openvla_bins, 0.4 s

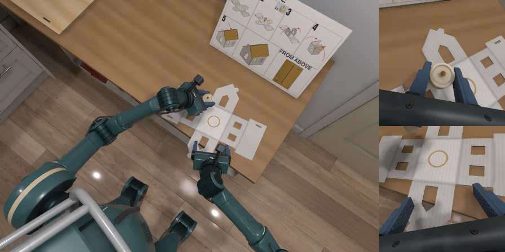R 78 74 963, 8 -47 88, 99 13 -3, 101. L 70 -100 985, 65 -8 76, 41 88 -26, 36. Base. Camera 1765, 0 -29 -96

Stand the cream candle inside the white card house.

131 132 126 129 111 72 233 144 173 119 127 133 144 61 128 128 128
